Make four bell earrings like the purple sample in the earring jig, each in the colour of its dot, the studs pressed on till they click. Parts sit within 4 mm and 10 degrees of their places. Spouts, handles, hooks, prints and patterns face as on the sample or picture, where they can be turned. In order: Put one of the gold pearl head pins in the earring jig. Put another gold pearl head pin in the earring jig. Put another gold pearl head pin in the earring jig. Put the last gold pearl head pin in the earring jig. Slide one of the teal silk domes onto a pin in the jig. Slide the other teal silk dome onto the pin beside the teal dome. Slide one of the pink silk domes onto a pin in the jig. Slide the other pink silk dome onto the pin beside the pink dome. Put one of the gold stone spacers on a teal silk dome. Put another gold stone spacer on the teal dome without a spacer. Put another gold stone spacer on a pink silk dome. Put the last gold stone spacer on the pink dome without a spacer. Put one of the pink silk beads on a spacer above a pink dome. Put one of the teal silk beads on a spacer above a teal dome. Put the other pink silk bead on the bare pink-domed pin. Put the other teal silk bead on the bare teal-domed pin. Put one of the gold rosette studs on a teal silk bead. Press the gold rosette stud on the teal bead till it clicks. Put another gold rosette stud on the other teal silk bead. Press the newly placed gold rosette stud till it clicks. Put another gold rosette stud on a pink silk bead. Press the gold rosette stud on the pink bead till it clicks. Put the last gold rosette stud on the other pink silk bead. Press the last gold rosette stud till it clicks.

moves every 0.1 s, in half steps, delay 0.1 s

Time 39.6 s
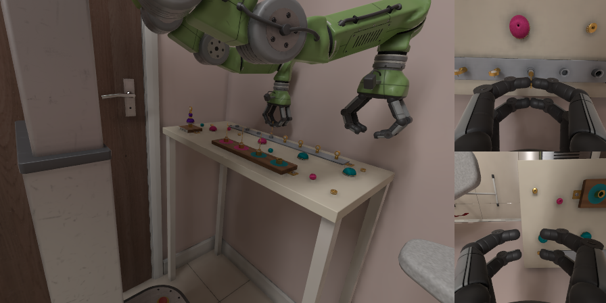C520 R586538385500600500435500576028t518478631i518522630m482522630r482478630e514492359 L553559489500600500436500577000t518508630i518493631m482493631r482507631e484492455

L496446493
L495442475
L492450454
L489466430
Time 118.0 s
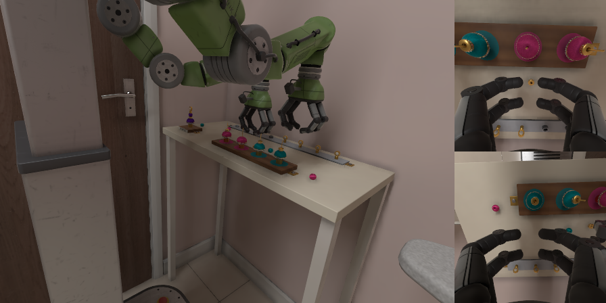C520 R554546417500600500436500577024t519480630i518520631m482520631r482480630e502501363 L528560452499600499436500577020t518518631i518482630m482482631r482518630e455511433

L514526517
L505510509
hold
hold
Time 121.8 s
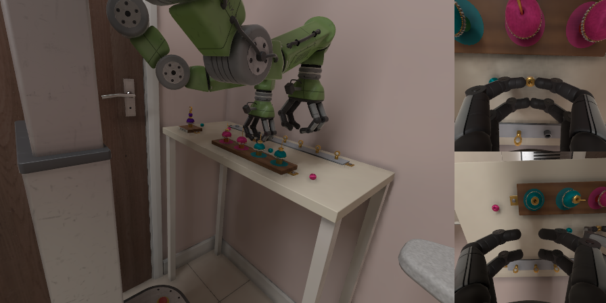C520 R555546417500600500436500577024t519480630i518520631m482520631r482480630e502501363 L531565456500600500436500577012t518514630i518486630m482493630r482507630e458512435

L467432466
L459438457
L456448456
L460458459
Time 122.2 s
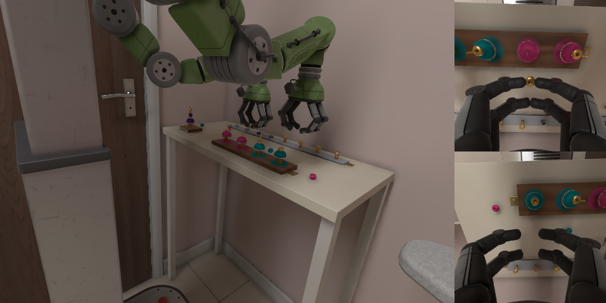C520 R554546417500600500436500577024t519480630i518520631m482520631r482480630e502501363 L524552449501600500436500577011t518513631i518486630m482493630r482507630e452511432

L470478469
L481496479
L490508490
L495510496
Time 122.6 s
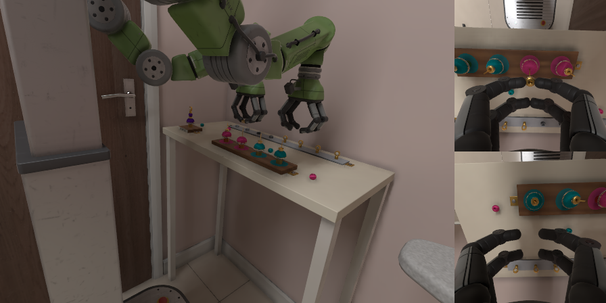C520 R554546417500600500436500577024t519480630i518520631m482520631r482480630e502501363 L519548443500600500436500577011t518513631i518486631m482493630r482507630e447510430

hold
L497502499
hold
hold
hold
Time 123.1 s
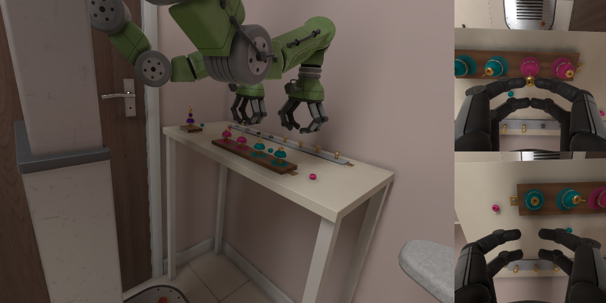C520 R554546417500600500436500577024t519480630i518520631m482520631r482480630e502501363 L518549443500600500436500577011t518513631i518486631m482493630r482507630e446510429

L499506498
L499512498
L499512498
L499512498
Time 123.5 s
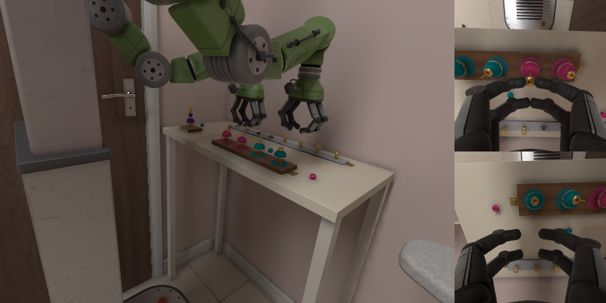C520 R554546417500600500436500577024t519480630i518520631m482520631r482480630e502501363 L519551443500600500436500577011t518513631i518486631m482493630r482507630e446511429

L499512498
L497514499
L497520499
L497524499
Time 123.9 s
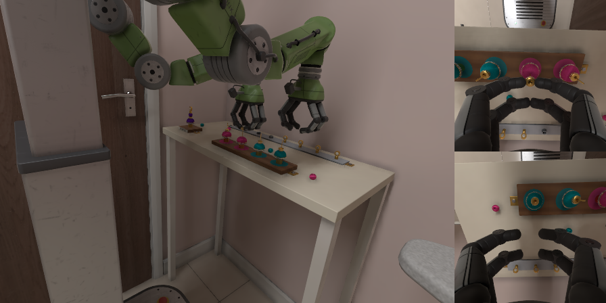C520 R554546417500600500436500577024t519480630i518520631m482520631r482480630e502501363 L519554443500600500436500577011t518513631i518486631m482493630r482507630e446512429

L498522501
L498518501
L497514499
L499508498
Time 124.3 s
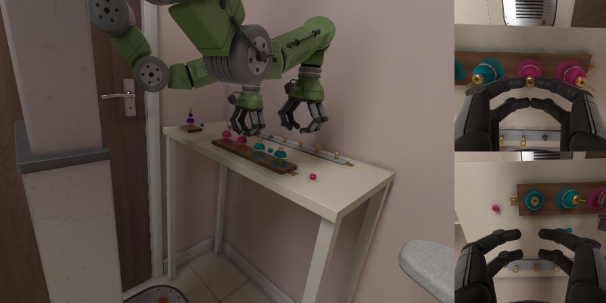C520 R554546417500600500436500577024t519480630i518520631m482520631r482480630e502501363 L519559443500600500436500577011t518513631i518486631m482493630r482507630e445514429

hold
hold
hold
L497500499i500501500
Lt500500499i500501500m500501500r500499500
